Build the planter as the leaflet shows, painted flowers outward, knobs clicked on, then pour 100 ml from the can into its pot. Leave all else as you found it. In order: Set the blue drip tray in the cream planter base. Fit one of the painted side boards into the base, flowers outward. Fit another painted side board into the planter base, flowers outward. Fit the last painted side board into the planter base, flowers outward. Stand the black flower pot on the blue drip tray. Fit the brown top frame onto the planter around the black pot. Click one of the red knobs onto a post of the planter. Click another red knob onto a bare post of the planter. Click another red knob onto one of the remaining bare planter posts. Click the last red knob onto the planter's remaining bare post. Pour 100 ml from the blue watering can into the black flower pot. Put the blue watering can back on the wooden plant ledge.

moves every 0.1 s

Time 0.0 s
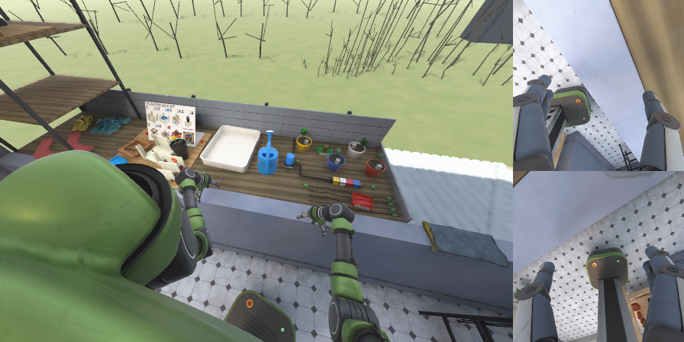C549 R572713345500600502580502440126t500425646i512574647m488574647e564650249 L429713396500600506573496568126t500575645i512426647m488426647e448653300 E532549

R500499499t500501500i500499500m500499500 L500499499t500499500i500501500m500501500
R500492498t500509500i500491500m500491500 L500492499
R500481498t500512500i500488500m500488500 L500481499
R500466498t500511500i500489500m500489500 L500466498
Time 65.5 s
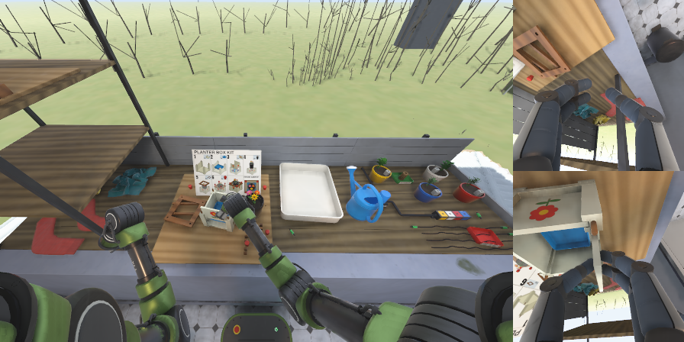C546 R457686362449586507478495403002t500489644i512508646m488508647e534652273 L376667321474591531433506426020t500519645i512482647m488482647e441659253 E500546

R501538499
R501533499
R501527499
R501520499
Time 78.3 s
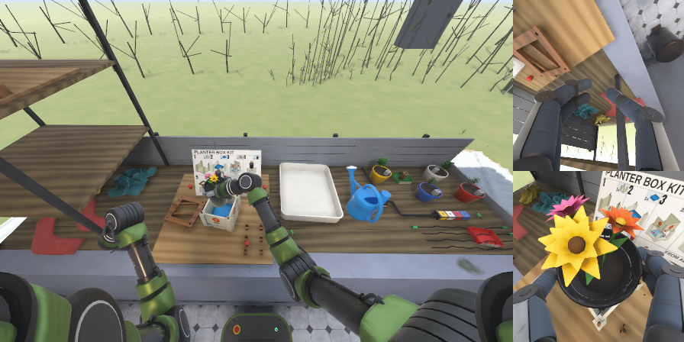C546 R453659380449562560577501564102t500440646i512560647m488559647e534647284 L376667321474591531433506426020t500519645i512482647m488482647e441659252 E500546

R501527498
R501536498
R502542498
R501544498
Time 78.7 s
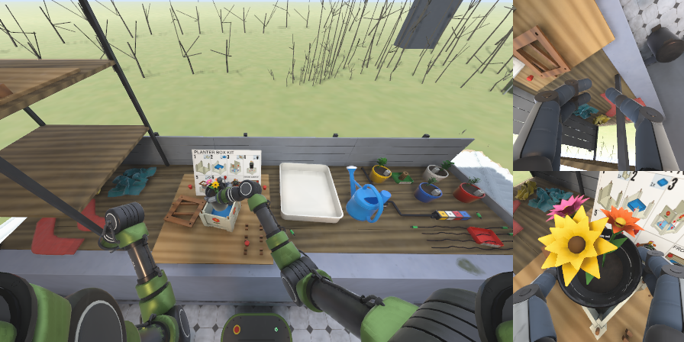C546 R453670380449561561577500564102t500440646i512560647m488559647e535648282 L376667321474591531433506426020t500519645i512482647m488482647e441659252 E500546

R501545498
R501544498
R502539498
R502532498
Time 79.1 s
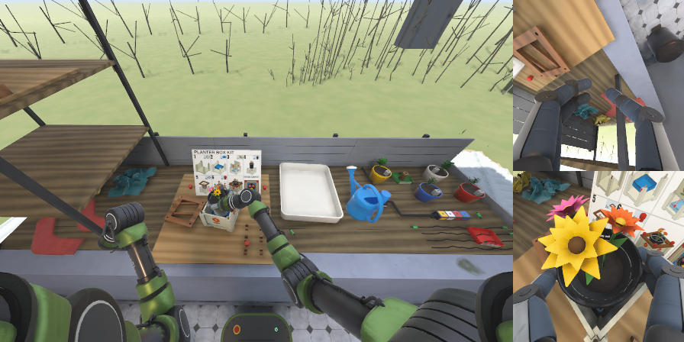C546 R453684380449561561577500564102t500440646i512560647m488559647e536649281 L376667321474591531433506426020t500519645i512482647m488482647e441659252 E500546

R502524498
R502518498
R502511498
hold
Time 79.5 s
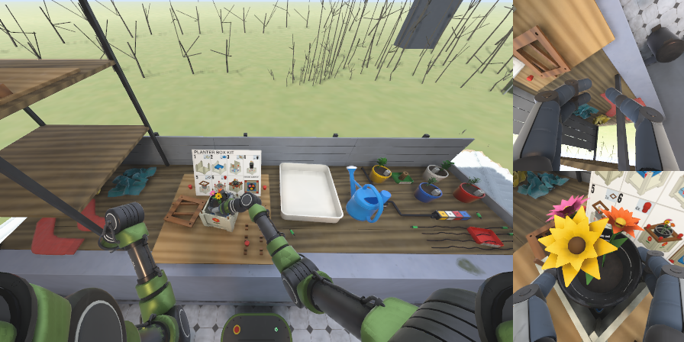C546 R453690380449561561577500564102t500440646i512560647m488559647e536649281 L376667321474591531433506426020t500519645i512482647m488482647e441659252 E500546

hold
hold
R501500499t500517501i500484501m500484501 L501504503508495499500t500504500i500496499m500496499
R501499499t500506501i500495501m500495501 L501510509516489498500t500513500i500488499m500488499
R502495498t500499500i500501500m500501500 L501519516528480496500t500515500i500485500m500486500
